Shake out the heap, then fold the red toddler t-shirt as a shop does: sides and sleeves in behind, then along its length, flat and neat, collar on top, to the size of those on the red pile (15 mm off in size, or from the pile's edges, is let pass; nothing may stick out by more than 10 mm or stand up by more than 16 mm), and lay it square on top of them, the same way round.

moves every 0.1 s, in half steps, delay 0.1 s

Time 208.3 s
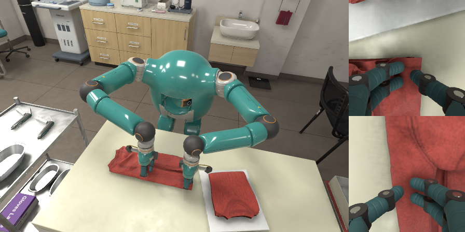C540 R482687379500600501523499597008t500487645i512512646m488512647e423621425 L525692370501600500477501403008t500513645i512488646m488488646e594631394

Li500497502m500497502
Lt500501500
hold
hold
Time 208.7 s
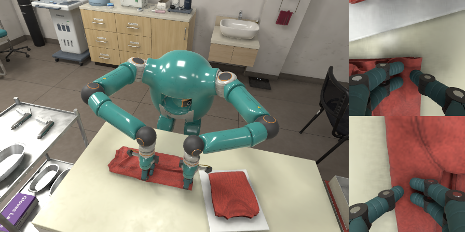C540 R482691378499600500522500597008t500487645i512512646m488512647e424622424 L525692370501600500477500403008t500513645i512488647m488488647e594631394

R500502500 L500510500
hold
R500504500 L500508500
R499504498 Lm500498501
R499504498 L500510500
R498504501 Li500498501
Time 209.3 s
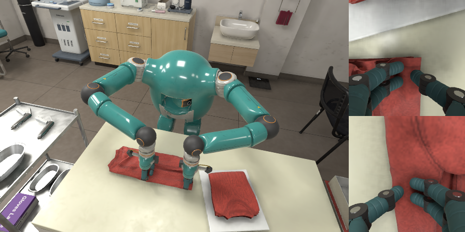C540 R482691378500600500522500597008t500487645i512512646m488512647e424623424 L525692369501600500477501403009t500513645i512488647m488488647e594631394

R488504503 Lm500498500
R478502504
R472502504
R472504504
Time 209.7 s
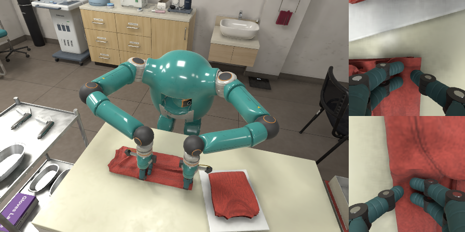C540 R479691379500600500522500597008t500487645i512512646m488512646e422623425 L525692369500600500477501403009t500513645i512488647m488488647e594631394

R472502504i500500501m500501500 Li500498501
R473502506
R471502506
R472502504
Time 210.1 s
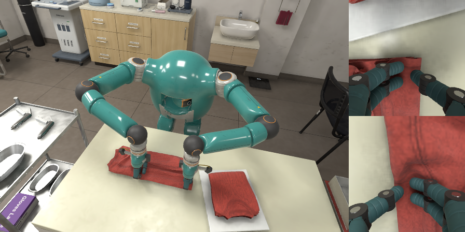C540 R473691380500600500522500597007t500487645i512511647m488512646e417622428 L525692370500600500477501403009t500513645i512488647m488488646e594631394

R472502504
R473504506m500501501 Lm500499501
R471502506
R470502504i500502501
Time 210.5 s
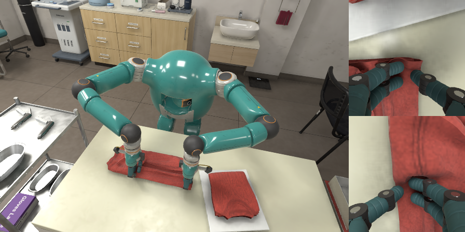C540 R468691381500600500522500597007t500487645i512510646m488512647e413622430 L525692370500600500477500403009t500513645i512488647m488488647e594631394

R470504504
R473504506i500503500
R470504504
R470504504
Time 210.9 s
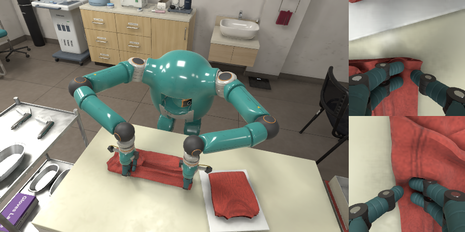C540 R462691383500600500522500597007t500487645i512511646m488512647e408622433 L524692370500600500477500403008t500513645i512488647m488488647e594631394

R471504506i500503501
R473504506i500502501
R470502504m500501500
R470504504
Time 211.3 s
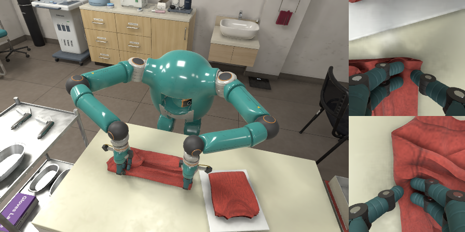C540 R456691384500600500522500597008t500487645i512513647m488512647e405622436 L524692370500600500477500403008t500513645i512488647m488488647e594631394

R472504504
R473502506
R471502506i500500501
R472502504
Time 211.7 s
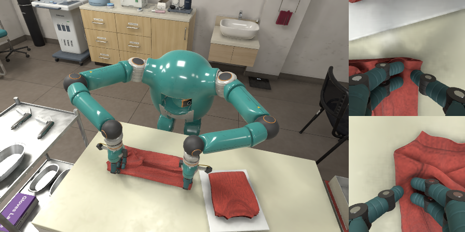C540 R450691385500600500523500597009t500487646i512513647m488512646e401622440 L524692370500600500477500403008t500513645i512488647m488488647e594631394

R474502503i500499500
R476502503
R484502502i500499499
hold
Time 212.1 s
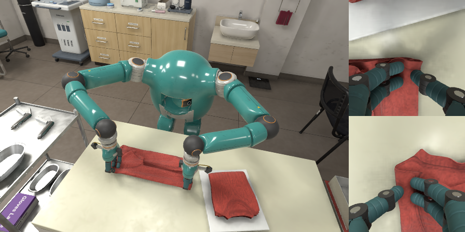C540 R445691386500600500523500597008t500487646i512513647m488512646e398622443 L524692370500600500477500403008t500513645i512488647m488488647e594631394

hold
R499504498
hold
hold
Rm500500501
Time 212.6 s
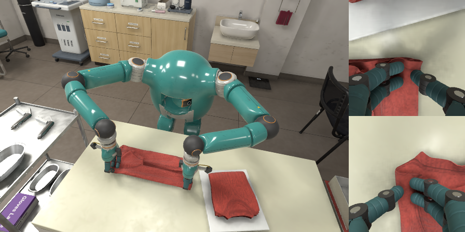C540 R444691386500600500522500597008t500487646i512512646m488512647e397622443 L524692370500600500477500403008t500513645i512488647m488488647e594631394

hold
hold
R500504500
R500508500
Ri500500501
R499508498
Rm500501500
R498510499
L502510499
Li500497501
Ri500501501
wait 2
R504480499500494500500t500498500i500504500m500503501 L502480501500494500500t500501500i500495501m500496501
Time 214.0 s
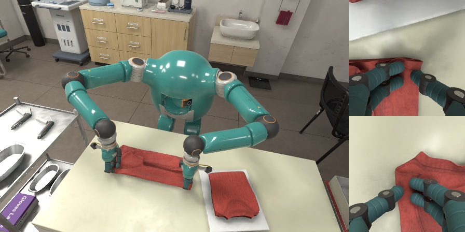C540 R444691386500600500522500597008t500487646i512511647m488512646e397622443 L524692370500600500477500403008t500513645i512488646m488488647e594631394

R508452498502486499500t500496500i500506500m500505501 L505452505498488501500t500503500i500493501m500494501
R520450496501478498500 L505452509496482501500i500496500m500496500
R530466496501470498500t500497500m500503500 L506472513498476501500t500503500
R540478493502466499500i500501500 L505484517499474502500t500502500
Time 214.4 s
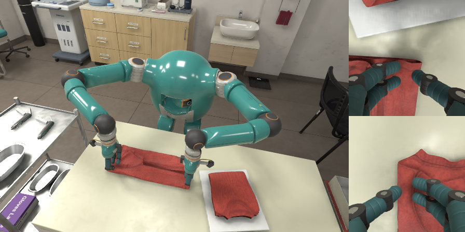C540 R446684386500600501513499599015t500484646i512516647m488516647e398619443 L525685371500600499485499401015t500516645i512483647m488484647e596628395

R547482491500466500500t500497500i500502500m500502499 L506488521499474502500t500503500i500499499m500498499
R554486491500466500500t500498500i500501500 L509490524498474501500i500499500
R559488489501464498500t500497500i500503500m500503500 L508490527498474501500t500503500i500497500m500497500
R563490488501464498500i500502500 L508492527498474501500i500498500
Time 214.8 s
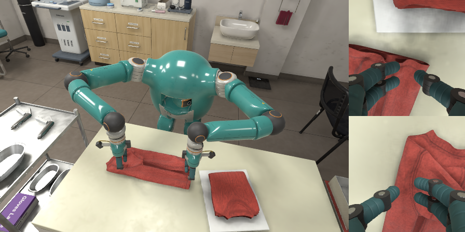C540 R456680384500600502487498599020t500481646i512518647m488518646e404618437 L527682375499600497505497400019t500519645i512482646m488482646e599626396

R563492488502466499500t500497500i500503500m500503500 L508496527498476501500t500503500i500497500m500497500
R563496488502466499500e549496467 L508498527498476501500
R561498489501466498500t500498500i500502500m500503500 L507500525499474502500t500502500i500498500m500497500
R561500489501466498500m500502500 L507500523499472502500m500498500
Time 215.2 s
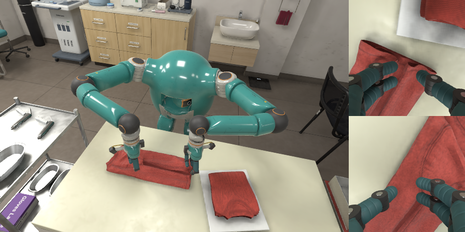C540 R470678381500600503461497592025t500478646i512521647m488520647e414618430 L528681381499600495525496403025t500522645i512479647m488479646e602624397

R563502488501466498500t500498500i500502500m500502500 L505502526499472502500t500502500i500498500m500498500
R567502487501466498500 L505502526499472502500
R569502487501466498500t500498500i500502500m500502500 L506502527501472502500t500502500i500498500m500498500
R571504486501466498500 L506504527501472502500
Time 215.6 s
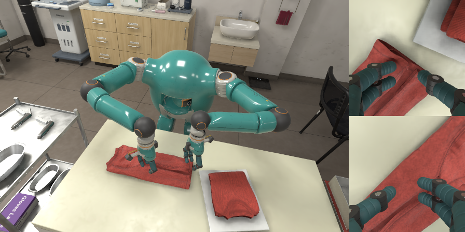C540 R484678379501600505438497578029t500476646i512523647m488523647e426619424 L529681387498600493545495411029t500524645i512478647m488477646e604624398

R571504486501466498500t500498500i500502500m500502500 L505506526499472502500t500502500i500498500m500498500
R571504486501466496500 L505506524499472502500e503494503
R571504486501466496500t500498500i500502500m500502500 L502504522501470502500t500502500i500498500m500498500e501490502
R569506487501466498500 L501504518501470502500e498498501
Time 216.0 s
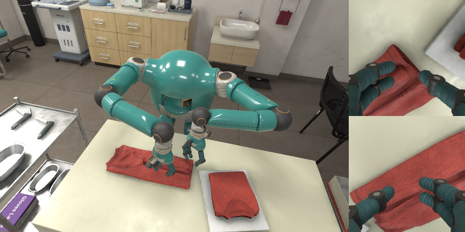C540 R500679376502600507420497560033t500474646i512525647m488525647e441621419 L530682392498600492563495422033t500526645i512476647m488475647e606624399

R567508487501466498500 L502506514499472502500i500498500e498500501
R565512488501470498500t500499500i500501500 L500510508499472502500t500501500i500499500e502506499
R561518489501472498500 L499512504501470502500e499510498
R557526488501474496500 L499518502501468504500e496506499
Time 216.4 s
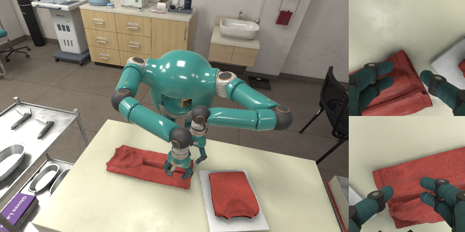C540 R515681373501600509407498538036t500473646i512526647m488526647e458624417 L531683396498600491579496439036t500527646i512474647m488474647e606624399

R549536488501478496500 L498522501501468504500e502508499
R529526494501488498500 L500514500501480502500
R510508497500496500500
hold
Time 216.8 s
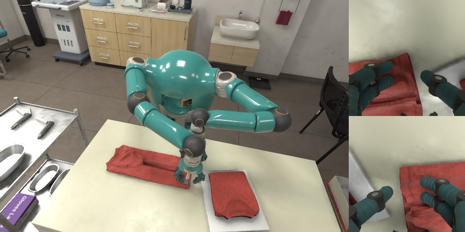C540 R525687371502599511403500523037t500472646i512526647m488526647e471628418 L530687396498600491590498456037t500528646i512474647m488474647e606625399

L498500501500500500500
hold
L499500498
R496504501 L495504497
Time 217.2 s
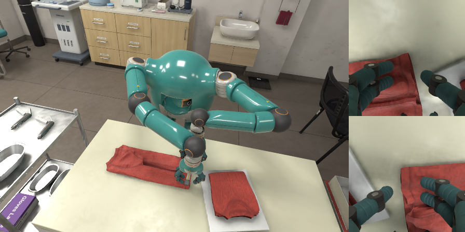C540 R525687371502599510403500522037t500472646i512526647m488526647e471628418 L530687396498600491590498457037t500528646i512474647m488474647e605625399

R490510503 L490508494
R488512501 L488512493
R488510501 L488510495
L493506498
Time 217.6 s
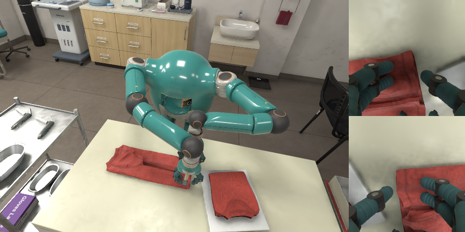C540 R523689371502599510403500522037t500472646i512526647m488526647e469628418 L528689395498600491590498457037t500528646i512474647m488474647e604626398

hold
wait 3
R500502500
R500506500 L500504500
R500510500 L500510500
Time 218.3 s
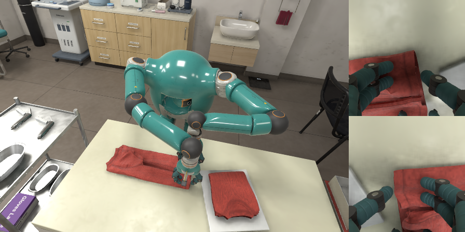C540 R523689371502599510403500522037t500472646i512526647m488526647e468629418 L528689395498600491590498457037t500528646i512474647m488474647e603627398

R500510500 L500512500
R500510500 L500512500
R500512500 L500510500
R500500500 L500500500
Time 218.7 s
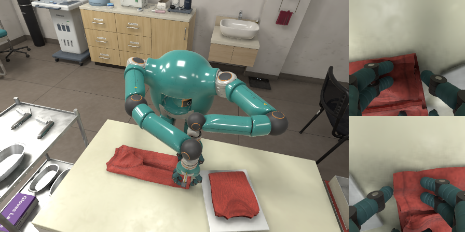C540 R523691371502599510403500522037t500472646i512526647m488526647e468630418 L528692395498600491590498457037t500528646i512474647m488474647e603628397

hold
Lm500499500
hold
hold
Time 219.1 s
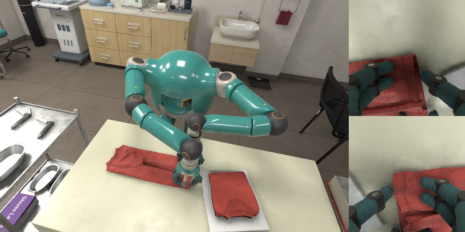C540 R523691372502599510403499522037t500472646i512526647m488526647e468630418 L528692395498600491590498457037t500528646i512474647m488474646e603628397

hold
Ri500501500
R500502500
R500504500 L500504500
R501506502 L500506500
R501506502t500502500i500499500m500499500 L499506498t500498500i500502500m500501500
R498506501t500504499i500498500m500497499 L499506498t500497500m500502500
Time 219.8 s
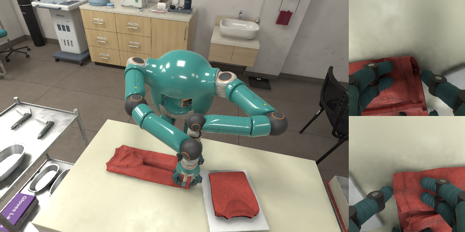C540 R523691372502599510403499522037t500472646i512526646m488526647e468630418 L528692395498600491590498457037t500527646i512474647m488474646e603629397

Rt500508498i500495500m500494499 L498506501t500499500i500501500m500500501
R496506501t500514495i500490498m500489497 L498504501t500497499i500502500m500501500
R496506501t500518493i500485496m500485496 L498504501t500491498i500506499m500506499
R496506501t500517493i500485495m500485495 L496506501t500497500i500503500m500503500
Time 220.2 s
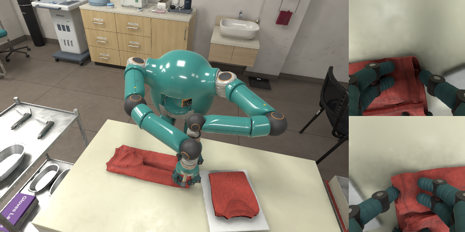C540 R522692372502599510403499522018t500484642i512520645m488518645e467630418 L527692395498600491590498457031t500524645i512476646m488476646e602629397

Rt500510497i500490498m500490498 L496504501t500493498i500506499m500506499
R496504501t500504500 L498504501t500484494i500513496m500513496
R496504501t500500502i500498501m500497500 L498504501t500475488i500519493m500520493
R496506501t500500502m500498500 L496504501t500479490i500517494m500518494
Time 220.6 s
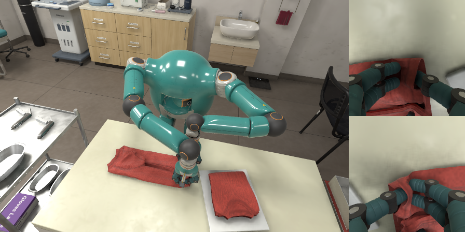C540 R521692372502599510403500522000t500493640i512510643m488510644e466630417 L526693395498600491590498457007t500510641i512486643m488486644e602629397

R496506499t500499502i500500502 L496502501t500489496i500511497m500511497
R494506500t500501501i500499501m500498500 L496504501t500492498i500508498m500508498
R494506502 L496504501t500493498i500507498
R494508502t500506498i500497500m500495499 L496504501t500493498m500507498
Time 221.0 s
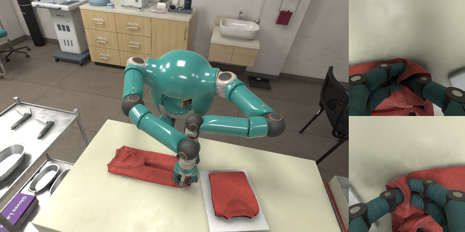C540 R521692372502599510403500522000t500491642i512508643m488509644e465630417 L526693395498600491590498457000t500505640i512491643m488492643e601630397

R494508500 L494506502i500508498
R494506500t500512494i500493498m500490496 L495506504t500491496i500510497m500510497
R492506500t500513494i500492498m500490496 L497504503t500489495i500511496m500511496
Rt500520489i500487494m500485493 Lt500483491i500515493m500515493
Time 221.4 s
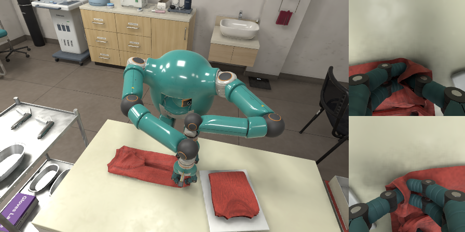C540 R520692372502599510402500522000t500492642i512507643m488507644e464630417 L525693396498600491590498457000t500505641i512492644m488492644e600630396

R496508501t500521488i500486494m500485493 L498506501t500482490i500516493m500516493
Rm500485493 Lm500516492
Rt500521488i500486494
Rm500484493 Lt500481489i500516492m500517492
hold
Rm500484492
Ri500485493
R498506499
R498498499 L500496500
R498488499 L500484500
